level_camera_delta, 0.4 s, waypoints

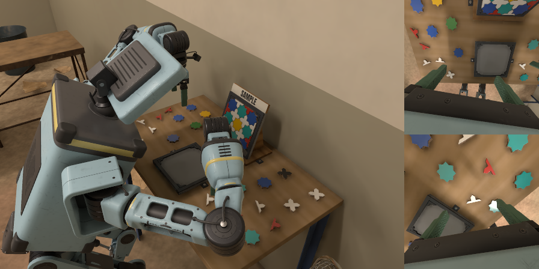R 39 768 767, 0 100 1, -6 1 -100, 110. L -89 618 1061, 0 100 0, 37 0 -93, 110. Base. Camera 878, 0 60 80, 100 0 0

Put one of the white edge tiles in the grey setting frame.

R500536501500500500444 L484533526500509500444
